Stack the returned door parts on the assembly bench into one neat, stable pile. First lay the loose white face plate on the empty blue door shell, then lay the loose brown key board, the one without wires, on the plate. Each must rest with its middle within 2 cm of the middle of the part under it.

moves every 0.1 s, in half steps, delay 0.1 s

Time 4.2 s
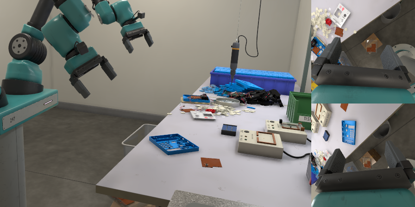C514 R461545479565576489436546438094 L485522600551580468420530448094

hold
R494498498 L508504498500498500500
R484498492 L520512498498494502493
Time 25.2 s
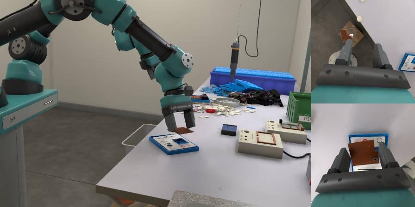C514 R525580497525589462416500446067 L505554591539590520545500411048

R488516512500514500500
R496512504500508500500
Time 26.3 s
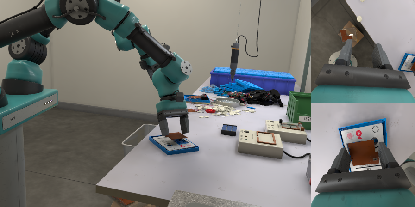C514 R521587501520589459410500455067 L505554591539590520545500411048

R500516500502500500500
R500512500
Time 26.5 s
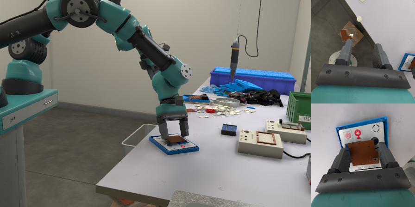C514 R521590501520589459410500456067 L505554591539590520545500411048

R500508500
hold
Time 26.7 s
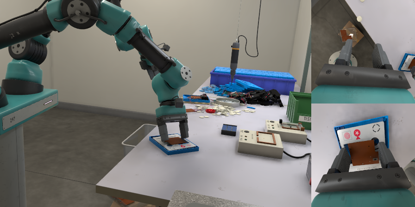C514 R521591501520589460410500456067 L505554591539590520545500411048

hold
hold
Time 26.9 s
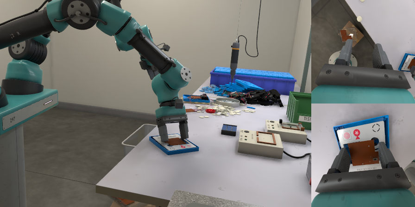C514 R521592501520589460410500456067 L505554591539590520545500411048

R500500500500500500510
R500500500500500500507
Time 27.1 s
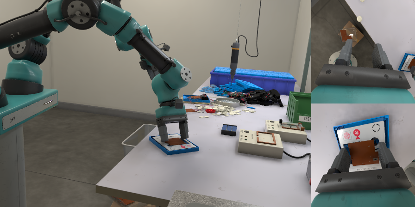C514 R521592501520589460410500456067 L505554591539590520545500411048

hold
hold
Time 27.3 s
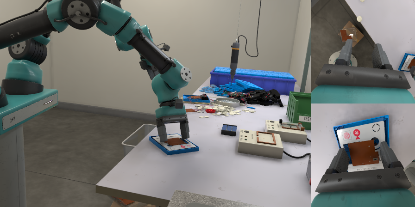C514 R521592501520589460410500456074 L505554591539590520545500411048

R500494500500500500506
R500482502
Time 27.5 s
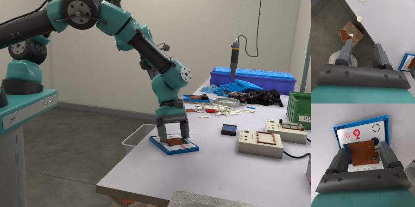C514 R521592501520589460410500456074 L505554591539590520545500411048

R494464502500500500511
R486446502
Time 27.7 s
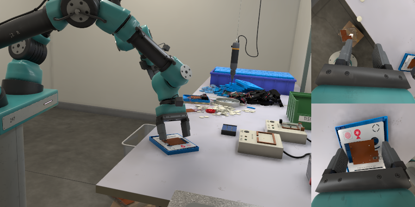C514 R521589501520589460410500456084 L505554591539590520545500411048

R474432500500500500506
R458428502
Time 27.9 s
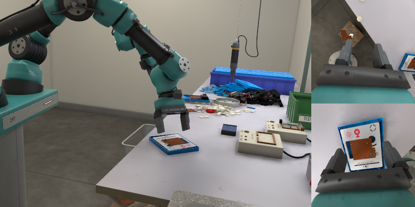C514 R519582501520589460410500455090 L505554591539590520545500411048

R446430504
R438438506
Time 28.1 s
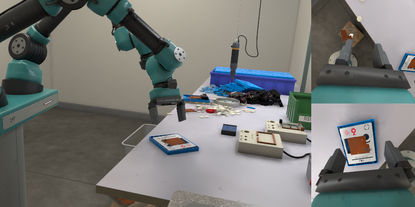C514 R513574502520589460410500455091 L505554591539590520545500411048

R436448504
R440458502
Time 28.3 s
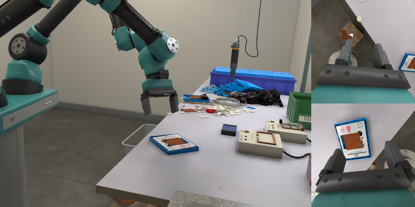C514 R506568502521589460411501455091 L505554591539590520545500411048

R450470504
R464482504
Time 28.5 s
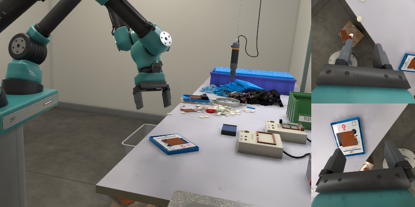C514 R500564502521589460411501455091 L505554591539590520545500411048

R478492502
hold
